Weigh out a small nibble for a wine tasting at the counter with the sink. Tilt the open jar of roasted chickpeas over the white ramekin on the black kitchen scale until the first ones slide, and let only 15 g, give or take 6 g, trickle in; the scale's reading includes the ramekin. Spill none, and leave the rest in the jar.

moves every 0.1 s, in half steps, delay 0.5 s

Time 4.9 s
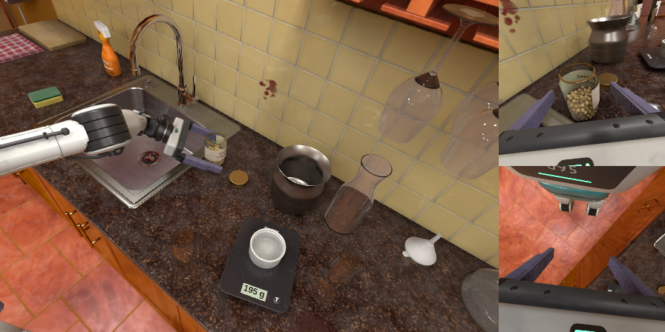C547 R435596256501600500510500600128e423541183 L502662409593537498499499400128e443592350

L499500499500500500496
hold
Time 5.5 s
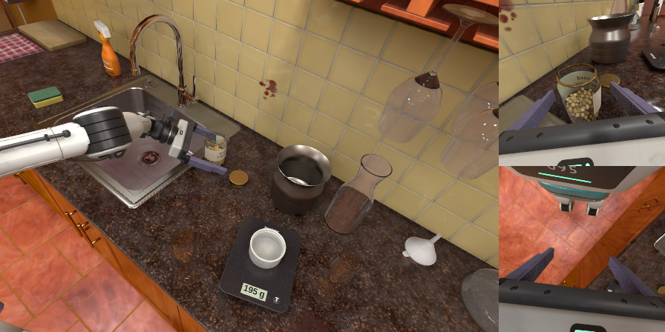C547 R435596256500600500510500600128e423541183 L503662409593537499499499400128e444592349

L500500500500500500496
hold
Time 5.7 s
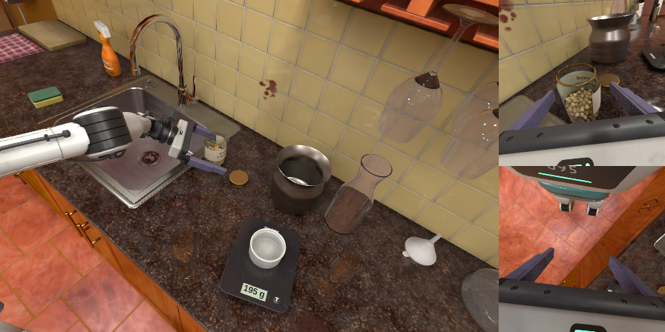C547 R435596256500600500510500600128e423541183 L503662409593537499499499400127e444592349

L500500500500500500496
hold
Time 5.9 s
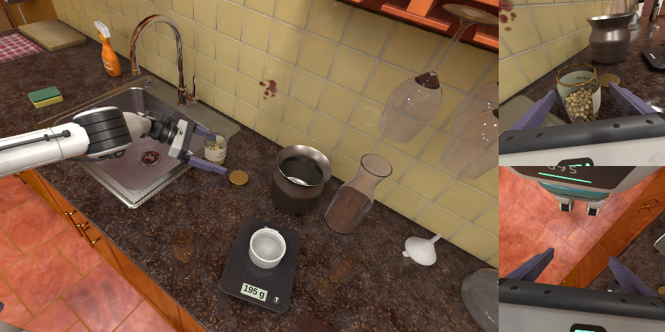C547 R435596256500600500510500600128e423541183 L503662409593537499499499400120e444592349

L500500500500500500496
hold
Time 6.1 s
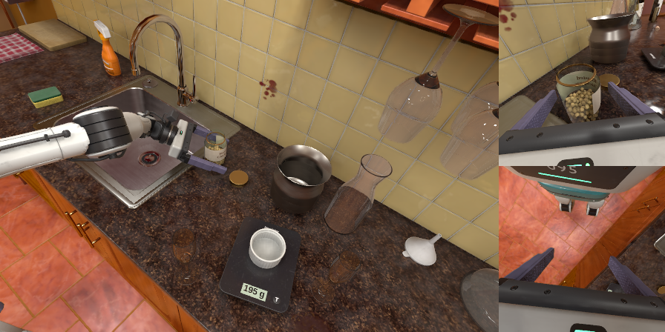C547 R435596256500600500510500600128e423541183 L503662409593537499499499400116e444592349

L500500500500500500496
hold
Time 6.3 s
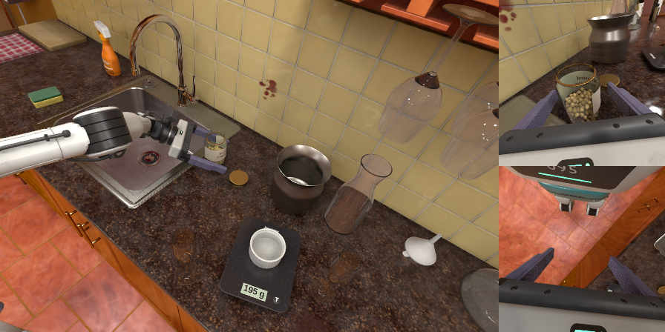C547 R435596256500600500510500600128e423541183 L503662409593537499499499400112e444592349

L500500500500500500496
hold
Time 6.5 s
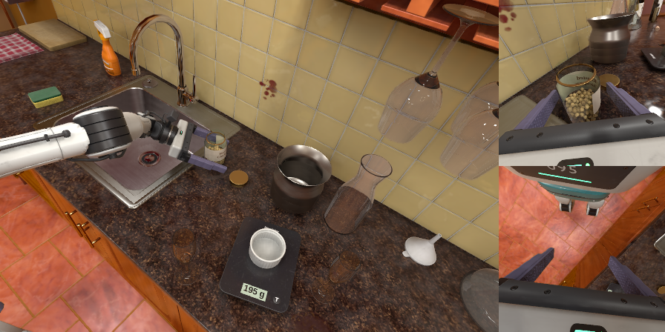C547 R435596256500600500510500600128e423541183 L503662409593537499499499400108e444592349

L500500500500500500496
hold
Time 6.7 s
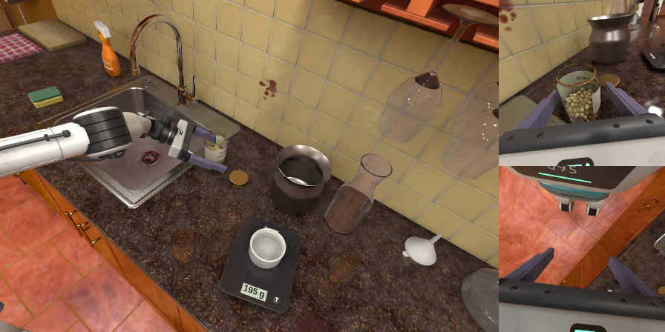C547 R435596256500600500510500600128e423541183 L503662409593537499499499400104e444592349

L499500501500500500496
hold
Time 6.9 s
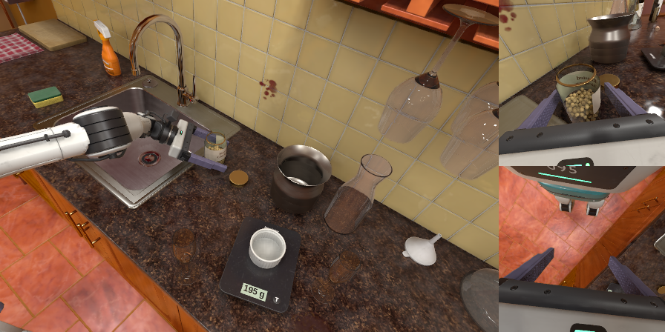C547 R435596256500600500510500600128e423541183 L503662409593537499499499400100e444592349

L500500500500500500496
hold
